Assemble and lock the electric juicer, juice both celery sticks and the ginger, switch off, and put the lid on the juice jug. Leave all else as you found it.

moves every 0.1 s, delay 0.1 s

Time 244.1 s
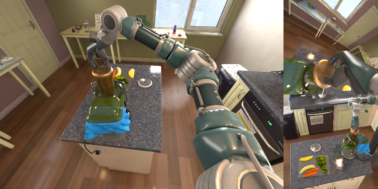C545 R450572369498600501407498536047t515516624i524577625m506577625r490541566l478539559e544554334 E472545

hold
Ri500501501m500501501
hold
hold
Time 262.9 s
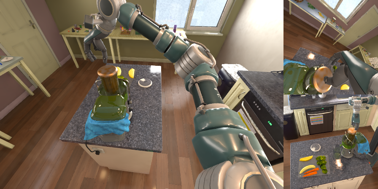C545 R450563368500600500407500536047t515516624i524578625m506578625r490540566l478539559e542549333 E472545

hold
hold
hold
hold
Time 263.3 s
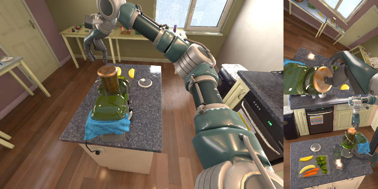C545 R450563368500600500407500536047t515516624i524578625m506578625r490540566l478539559e542549333 E472545

hold
hold
hold
hold
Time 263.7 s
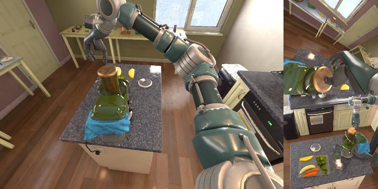C545 R450563368500600500407500536047t515516624i524578625m506578625r490540566l478539559e542549333 E472545

hold
hold
hold
hold
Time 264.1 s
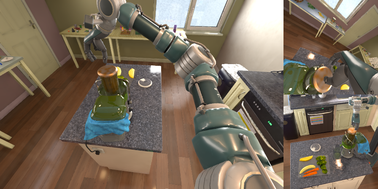C545 R450563368500600500407500536047t515516624i524578625m506578625r490540566l478539559e542549333 E472545

hold
hold
hold
hold
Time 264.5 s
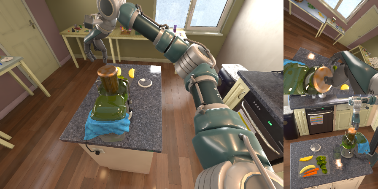C545 R450563368500600500407500536047t515516624i524578625m506578625r490540566l478539559e542549333 E472545

hold
hold
hold
hold
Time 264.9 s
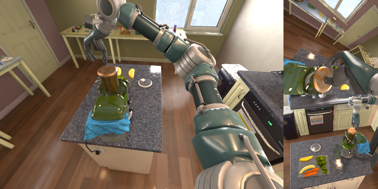C545 R450563368500600500407500536047t515516624i524578625m506578625r490540566l478539559e542549333 E472545

hold
hold
hold
hold
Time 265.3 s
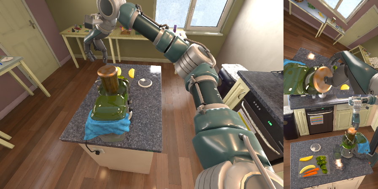C545 R450563368500600500407500536047t515516624i524578625m506578625r490540566l478539559e542549333 E472545

hold
hold
hold
hold
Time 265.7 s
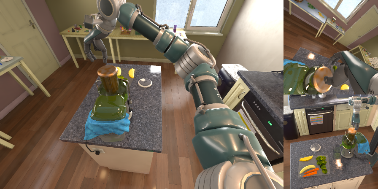C545 R450563368500600500407500536047t515516624i524578625m506578625r490540566l478539559e542549333 E472545

hold
hold
hold
hold
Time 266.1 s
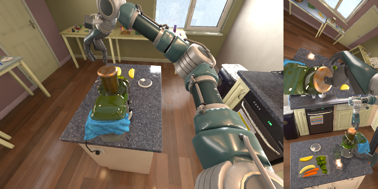C545 R450563368500600500407500536047t515516624i524578625m506578625r490540566l478539559e542549333 E472545

hold
B499498501
B498494505
B496489510
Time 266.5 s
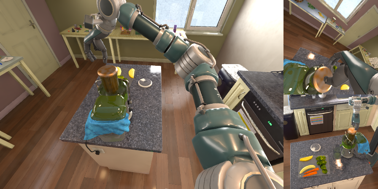C545 R450563368500600500407500536047t515516624i524578625m506578625r490540566l478539559e542549333 E472545

B494483515
B492477519
B490471524
B489467528
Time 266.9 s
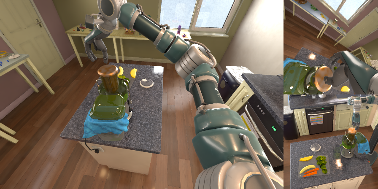C545 R451563368500600500407500536047t515516624i524578625m506578625r490540566l478539559e543549333 E472545

B488462532
B487459535
B485455538
B484453540
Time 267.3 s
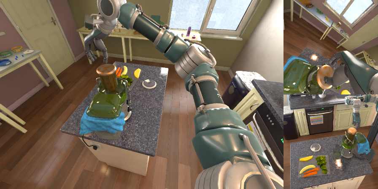C545 R451563368500600500407500536047t515516624i524578625m506578625r490540566l478539559e542549333 E472545

B484450542
R500499498 B484449544
B484447545
B483447545
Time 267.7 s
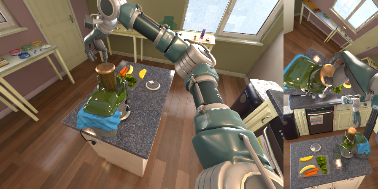C545 R451563368500600500407500536047t515516624i524578625m506578625r490540566l478539559e541549333 E472545

B483447545
B484448544
B484450542
B485453540
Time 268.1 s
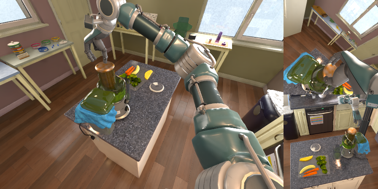C545 R450563368500600500407500536047t515516624i524578625m506578625r490540566l478539559e541549333 E472545

B485455538
B487458536
B487462533
B489467529
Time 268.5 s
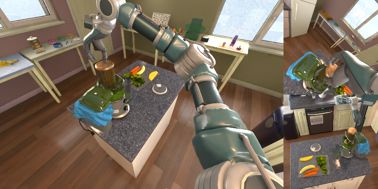C545 R450563368500600500407500536047t515516624i524578625m506578625r490540566l478539559e541549333 E472545

B490472524
B492477519
B494482515
B496488511
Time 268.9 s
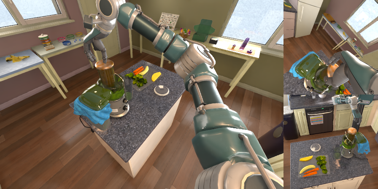C545 R450563368500600500407500536047t515516624i524578625m506578625r490540566l478539559e541549333 E472545

B498494506
B499497502
B500496503
B499491507
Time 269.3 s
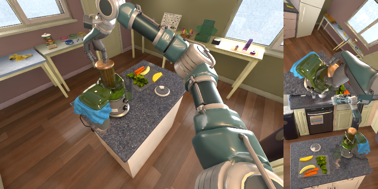C545 R450563368500600500407500536047t515516624i524578625m506578625r490540566l478539559e542549334 E472545

B499485512
B499480515
B499475519
B499471522
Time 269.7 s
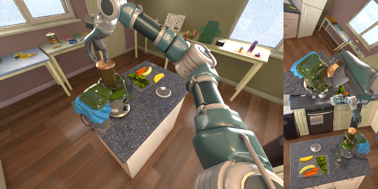C545 R451563369500600500407500536047t515516624i524578625m506578625r490540566l478539559e542549333 E472545

B499467526
B500464528
B500460531
B499457533
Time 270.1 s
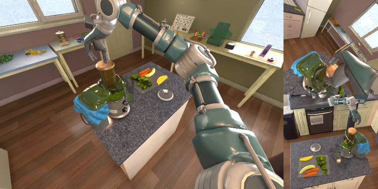C545 R451563368500600500407500536047t515516624i524578625m506578625r490540566l478539559e542549334 E472545

B499454536
B499452537
B500450539
B499449540
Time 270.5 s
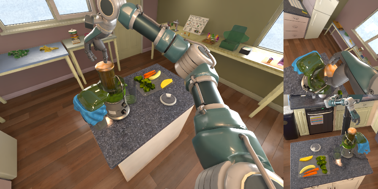C545 R451563368500600500407500536047t515516624i524578625m506578625r490540566l478539559e541549332 E472545

B500448541
B499447541
B500447541
B499448541
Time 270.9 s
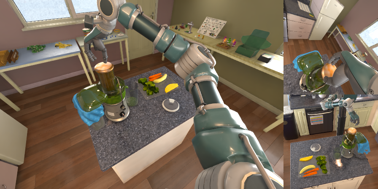C545 R450563368500600500407500536047t515516624i524578625m506578625r490540566l478539559e541549332 E472545

B500449540
B499450539
B499452538
B499454536
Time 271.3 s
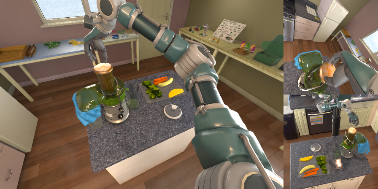C545 R450563368500600500407500536047t515516624i524578625m506578625r490540566l478539559e541549332 E472545

B500457533
B499460531
B499464528
B499467526
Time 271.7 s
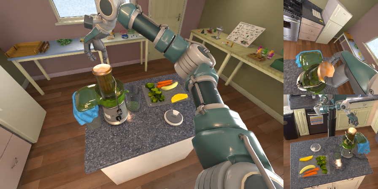C545 R450563368500600500407500536047t515516624i524578625m506578625r490540566l478539559e541549332 E472545

B499472522
B499476519
B500481515
B500485511
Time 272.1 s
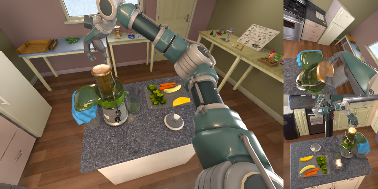C545 R450563368500600500407500536047t515516624i524578625m506578625r490540566l478539559e541549333 E472545

B500490507
B499495504
hold
hold
